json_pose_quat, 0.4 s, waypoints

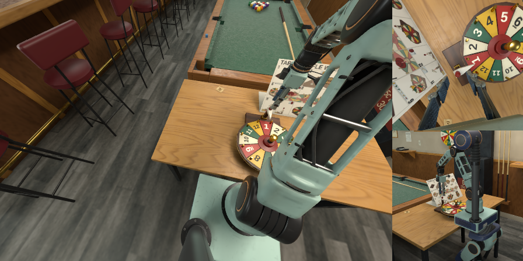R 534 -129 171, 0 0 -100, -98 22 0, 52. Base. Camera -14 151 660, 50 12 -86, 24 -97 0
{"arm": {"position": [0.534, -0.129, 0.171], "rotation": [0.001, 0.626, -0.780, 0.001], "gripper": 0.052}, "base": [0.000, 0.000, 0.000]}

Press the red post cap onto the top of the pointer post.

{"arm": {"position": [0.534, -0.129, 0.222], "rotation": [0.002, 0.626, -0.780, 0.001], "gripper": 0.060}}
